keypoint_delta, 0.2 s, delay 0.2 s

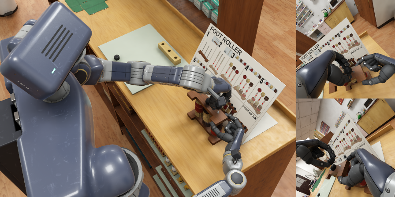R 169 976 660, -52 0 85, 85 0 52, 33, tips 15 13 124, 15 77 125, 6 45 63, -10 43 56, -22 42 51. L 163 919 692, 0 100 0, -81 0 -58, 22, tips 15 -26 124, 24 -63 125, 6 -63 125, -10 -42 56, -22 -42 51. Base. Camera 1972, -8 78 62, 100 10 0

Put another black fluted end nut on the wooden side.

R500500500513501507487500492t499531493i504471492m500500500r500500500l500500500 L498502501513501509489501491t501485496i499508498m501506497r500500500l501501500 B500500500
